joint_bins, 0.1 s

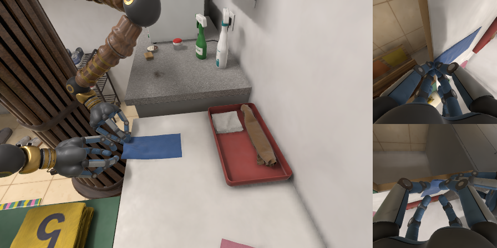R joints 107 71 -131 140 64 -36 -45, 416 -218 870, 39 62 -68, 3 73 68, 37, tips 0 -29 178, 28 0 179, 0 28 179, -28 0 178. L joints -17 90 -141 132 24 -96 46, 400 -112 839, 70 -24 -67, 47 86 19, 1, tips 0 11 181, 11 -2 183, 0 -10 183, -10 2 181. Torso joints 346. Base. Camera 834 -444 1419, -26 62 -74, 94 33 -5

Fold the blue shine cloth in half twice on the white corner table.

125 131 121 124 132 142 122 50 128 128 128 128 128 128 128 128 128 128 128 128 128 128 128 128 128 128 128 0 128 128 128 128 128 128 128 128 128 128 128 128 129 128 128 128
